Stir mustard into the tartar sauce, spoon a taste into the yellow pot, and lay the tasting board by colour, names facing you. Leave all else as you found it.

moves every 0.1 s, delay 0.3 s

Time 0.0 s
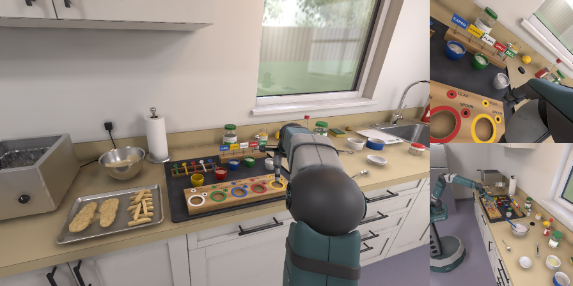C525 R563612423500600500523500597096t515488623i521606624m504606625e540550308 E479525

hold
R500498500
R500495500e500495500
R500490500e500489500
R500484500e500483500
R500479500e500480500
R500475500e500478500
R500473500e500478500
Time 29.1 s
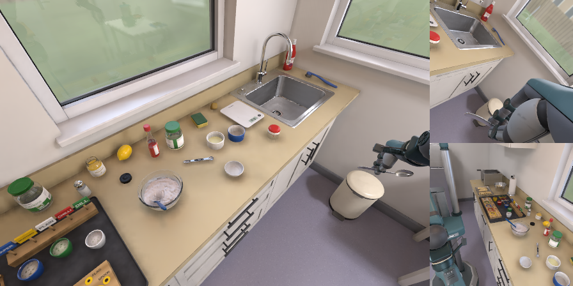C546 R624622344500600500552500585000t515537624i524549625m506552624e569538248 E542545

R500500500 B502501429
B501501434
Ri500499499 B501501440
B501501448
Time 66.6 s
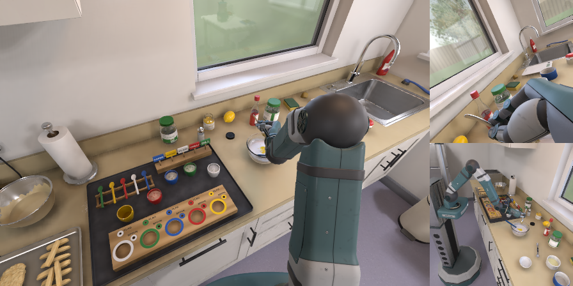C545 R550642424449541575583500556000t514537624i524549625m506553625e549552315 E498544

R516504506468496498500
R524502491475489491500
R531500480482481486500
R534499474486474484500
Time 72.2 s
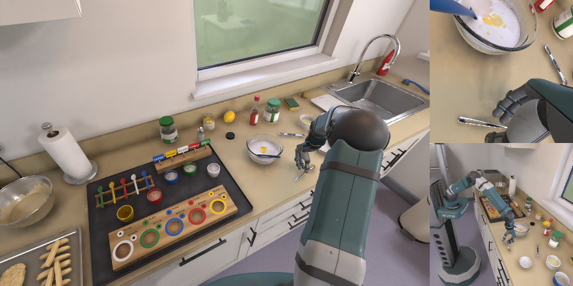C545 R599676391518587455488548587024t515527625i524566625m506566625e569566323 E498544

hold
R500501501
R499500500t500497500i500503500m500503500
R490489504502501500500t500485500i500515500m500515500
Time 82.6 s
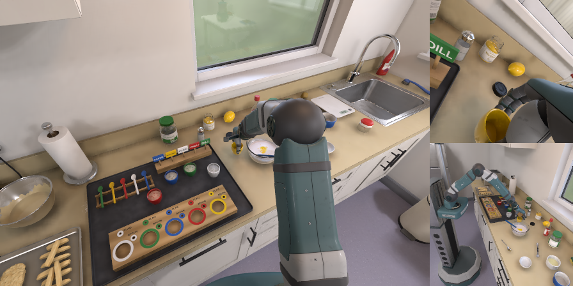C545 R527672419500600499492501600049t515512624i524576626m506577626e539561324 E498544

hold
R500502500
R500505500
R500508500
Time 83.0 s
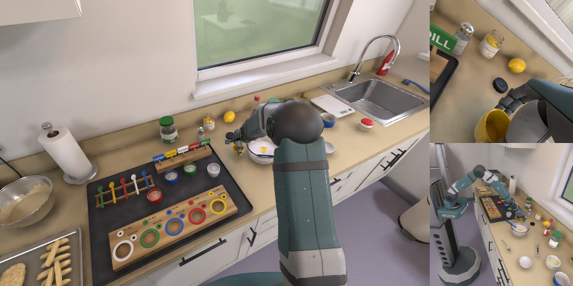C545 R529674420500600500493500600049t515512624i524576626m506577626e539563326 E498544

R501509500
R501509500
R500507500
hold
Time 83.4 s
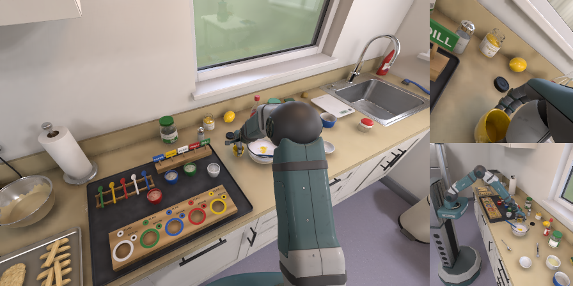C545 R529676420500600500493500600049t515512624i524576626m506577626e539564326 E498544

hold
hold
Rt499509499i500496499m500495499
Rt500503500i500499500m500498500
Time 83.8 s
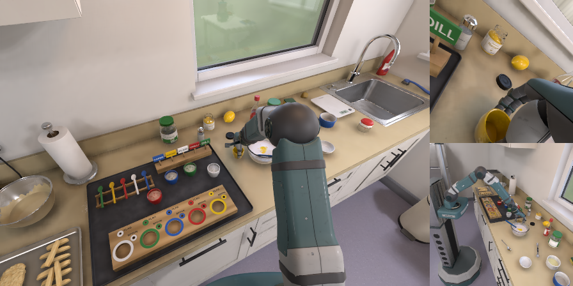C545 R529679420500600500493500600049t515512624i524575626m506577626e539565328 E498544

Rt500499500i500501500m500501500
Rt500497500i500504500m500503500
Rt500495500i500505500m500505500
Rt500491500i500513500m500512500
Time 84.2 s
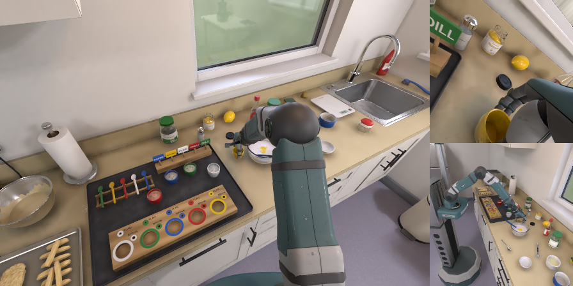C545 R529679420500600500493500600050t515512624i524576625m506577626e539565328 E498544

Rt500495500i500510500m500509500
Rt500499500
hold
R500495500
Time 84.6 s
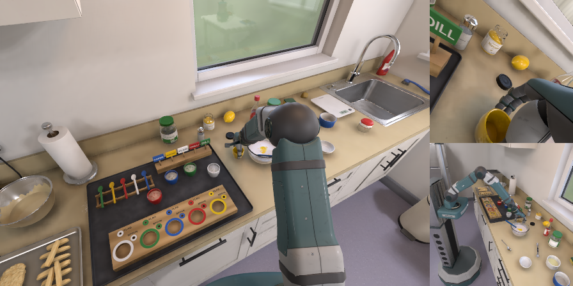C545 R529679420500600500493500600061t515506624i524582626m506583626e539565328 E498544

R500488500
R501474500
R501462500
R500452500501501500500
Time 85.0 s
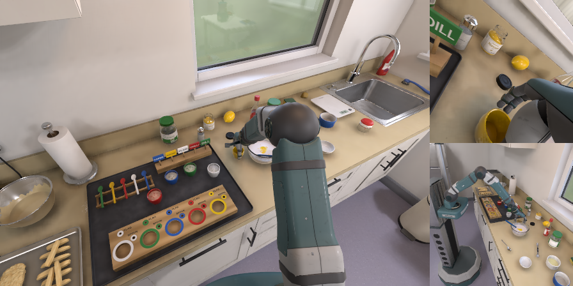C545 R529679420500600500493500600069t515505624i524589626m506589626e539565327 E498544

R500450499502501501500
R500466499
hold
R500500501
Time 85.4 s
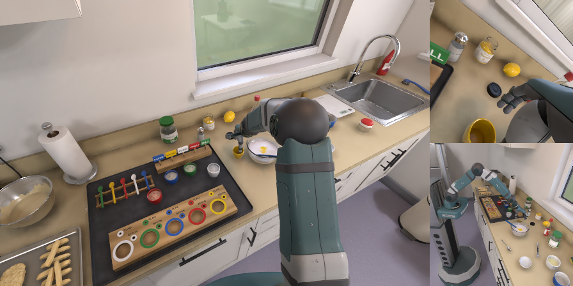C545 R529665420500600501494499600069t515505624i524589626m506589626e540558321 E498544

hold
R500497499t500506500i500495500m500494500
R503480497502502501500t500512500i500489500m500488500
R507462493504504503500t500512500i500489500m500488500
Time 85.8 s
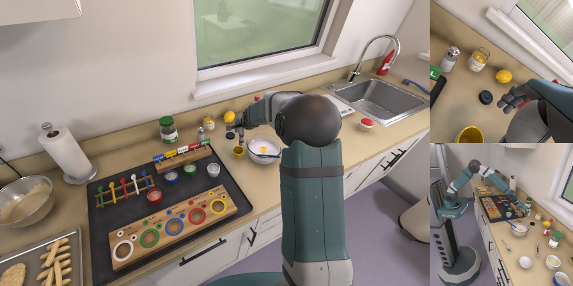C545 R529656420499600502494498600069t515505624i524589626m506589626e540554317 E498544

R515458483506507504500t500511500i500489500m500489500
R522465473508510505500t500503500i500495500
R530478464510513507500t500502500i500495500
R535487459512515508500t500499500i500499500
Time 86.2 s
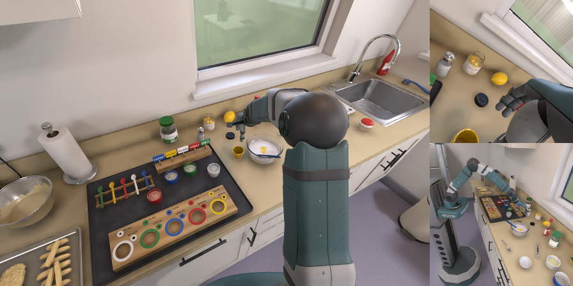C545 R530649418497600505497495600050t515514625i524580626m506579626e541551312 E498544

R538495455515517510500t500504499i500496499m500497499
R538499455517518510500t500503500i500499500m500500499
R538502455516517510500t500504499i500498499m500499499
R537503456515516509500t500501500i500501500m500501500
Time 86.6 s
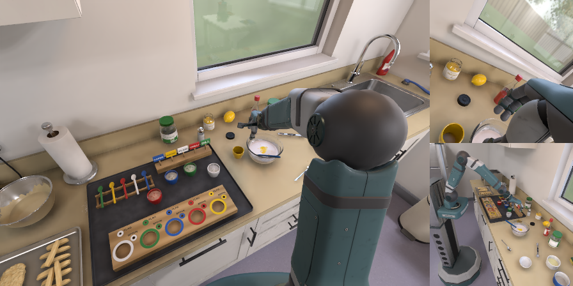C545 R541638406490597520515482597039t515519625i524573626m506572626e545540296 E498544

R532506464512514507500
R525510474509511505500
R515516488506506503500
R507518498503503502500
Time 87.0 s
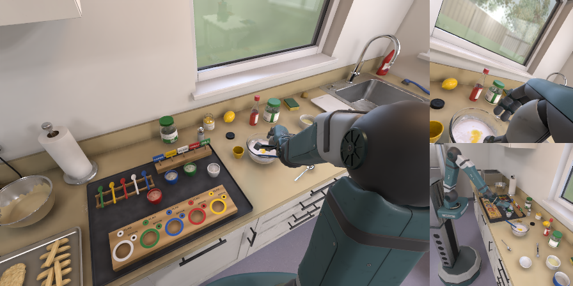C545 R555637388484588545541464584034t515522624i524571625m506571625e547536282 E498544

R503512502
hold
hold
hold
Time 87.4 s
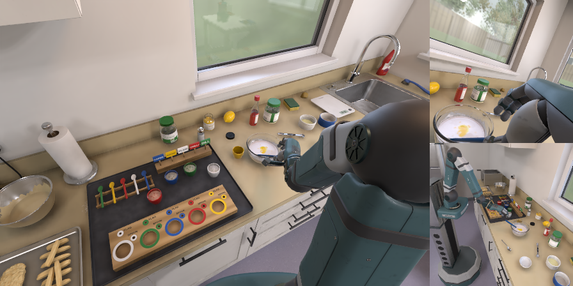C545 R562643382484582555552459575035t515522624i524572625m506572625e549537286 E498544

R501505503
R501510505
R501516508
R501519510
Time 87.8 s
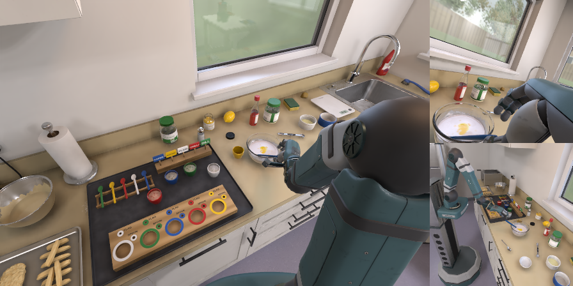C545 R562644382485582555552459575035t515522624i524572625m506572625e550537287 E498544

R499519511500499500500
R498517511
R497515510501499500500
R498513508
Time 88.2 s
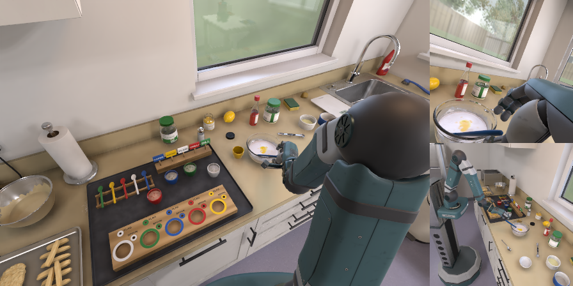C545 R563649385484582555552460575035t515522624i524572625m506572625e551540295 E498544

R499508505500499500500
R499503502
hold
hold
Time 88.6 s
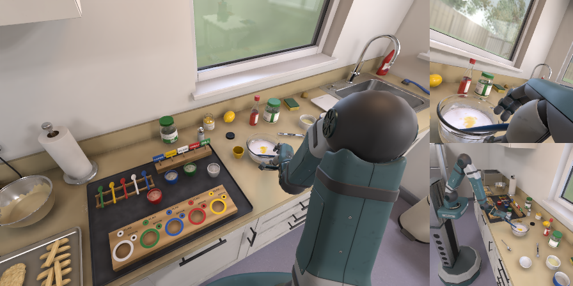C545 R562656389484582555551459576035t515522624i524572625m506572625e552545303 E498544

R501501501501499498500
R502502502503499497500
R502504504504499495500
R502504505504498494500
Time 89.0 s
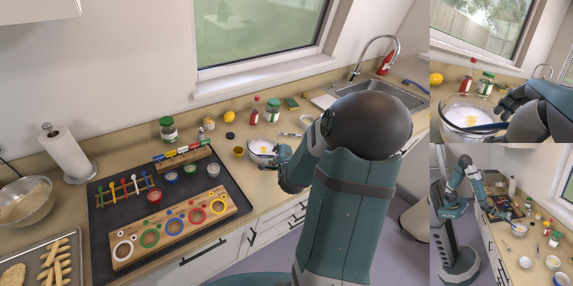C545 R562657390484582555550459576035t515522624i524572625m506572625e552545304 E498544

R502503503
hold
R500500500501500500500
R500500500
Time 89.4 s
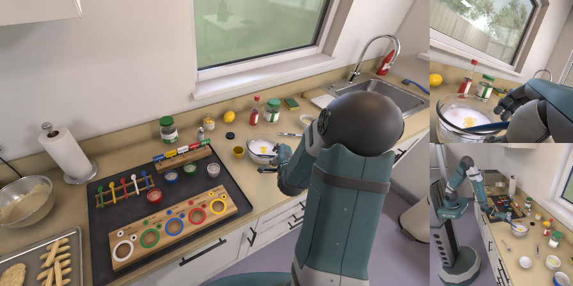C545 R562658391488580558546452575035t515522624i524572625m506572625e553548308 E498544

hold
Rt500504500i500496500m500496500
hold
Rt500504500i500496500m500496500
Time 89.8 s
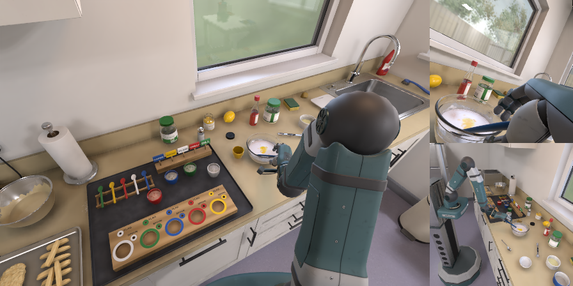C545 R563658392489580559545451574035t515522624i524572625m506572625e553548309 E498544

Rt500503500i500496500m500496500
Rt500503500i500496500m500496500
Rt500503500i500496500m500496500
Rt500503500i500496500m500495500
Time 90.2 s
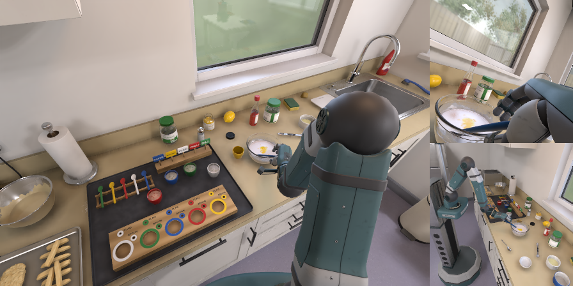C545 R563658392489580559545451574028t515525624i524569625m506568625e553548309 E498544

Rt500503500i500496500m500496500
Rt500504500i500496500m500495500
Rt500498500i500496500m500495500
Ri500496500m500495500
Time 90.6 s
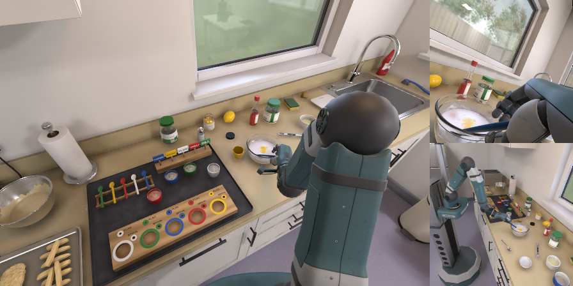C545 R563658392489580559545451574020t515529624i524564625m506563625e553548309 E498544

Ri500495500m500495500
Rt500499500i500495500m500495500
Ri500495500m500495500
Ri500495500m500496500
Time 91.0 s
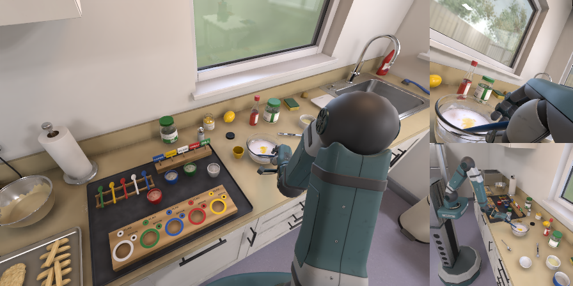C545 R563658392489580559545451574014t515529624i524559625m506557625e553548309 E498544

Rt500504500i500499500m500499500
Rt500509498i499497498m500497498
Rt500506500i500498500m500499500
Rt500501500i500499500
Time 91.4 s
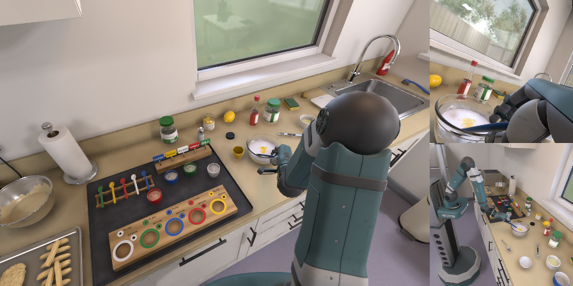C545 R563658392489580559545451574010t515528624i524553626m506552625e553548309 E498544

Rt501506499i499496499m500497499
Rt501512496i498494497m499494496
Rt502515495i498493497m499493496
R500499501499500499500
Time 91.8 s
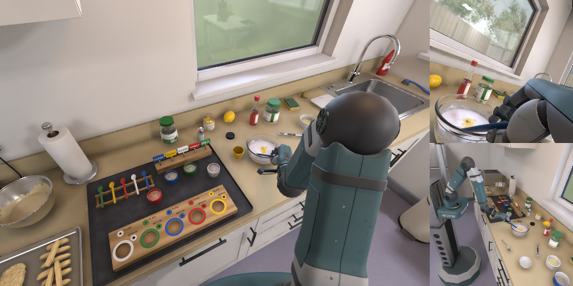C545 R563658392489580559545451574005t515531624i524552626m506551626e553548309 E498544

R499496503498499498500t502514496i498492497m500493497
R498491507495497495500
R498483515491494491500
R498477522486491487500
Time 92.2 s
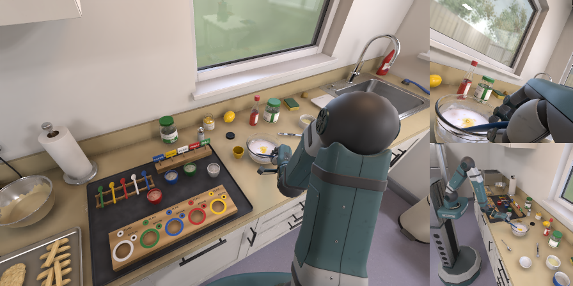C545 R563658392489580559545451575002t515533624i524551625m506549624e553548309 E498544

R498474527483489484500
R498474530482487483500
R497478531482485483500
R495483530482483483500
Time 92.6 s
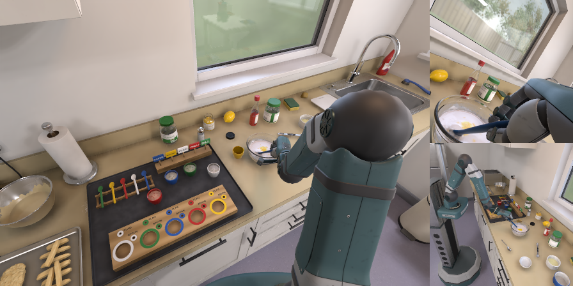C545 R562652397494587548533456583002t516533624i524551625m507548625e551544302 E498544

R493489529482482484500
R492492527483482485500
R492495524485483487500
R494496519488486490500t500512496m499496497
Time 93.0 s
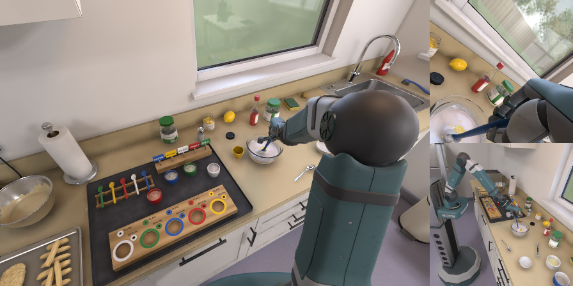C545 R562644409510596525506474596001t516534624i524551625m507548625e550543301 E498544

R496498511493492495500t500510497i498493497m499496498
R498499504498497498500t500509497m499497498
Rm499496498
Ri498494498
